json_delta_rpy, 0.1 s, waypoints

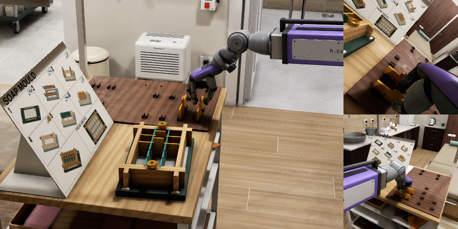R 593 -265 65, 1 0 -100, 95 -30 1, 18, tips 15 31 122, 24 64 123, 6 64 123, -8 31 78, -18 32 70. Base. Camera 880 1364 851, -11 -89 -45, -99 11 1

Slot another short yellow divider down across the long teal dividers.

{"arm": {"position": {"x": -0.3, "y": -0.9, "z": 0.0}, "rotation": {"roll": 0.0, "pitch": 0.0, "yaw": -0.5}, "grip": 0.10, "thumb": {"thumb_x": 0.0, "thumb_y": 6.0, "thumb_z": -1.0}, "index": {"index_x": -1.0, "index_y": -4.0, "index_z": -1.0}, "middle": {"middle_x": -1.0, "middle_y": -3.0, "middle_z": -1.0}, "ring": {"ring_x": -0.9, "ring_y": -0.1, "ring_z": -0.3}, "little": {"little_x": 0.3, "little_y": 0.2, "little_z": 0.6}}, "base": {"forward": 0.0, "left": 0.8, "turn_left": 0.0}}
